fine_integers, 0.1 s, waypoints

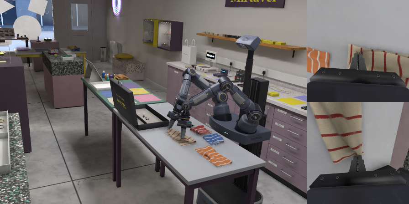R 582 -132 894, 41 0 -91, 91 4 41, 2. L 586 68 898, 22 23 -95, 9 -97 -22, 2. Base. Camera 1661 1728 1774, -43 -85 -30, -90 44 4
58190,-13245,89412,19489,20237,4189,221,58610,6760,89798,-28914,-882,-3428,221,0,0,0

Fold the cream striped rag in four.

59204,-13215,88502,19354,20078,4445,0,60045,6793,88542,-28601,-930,-3340,0,-1,-70,1
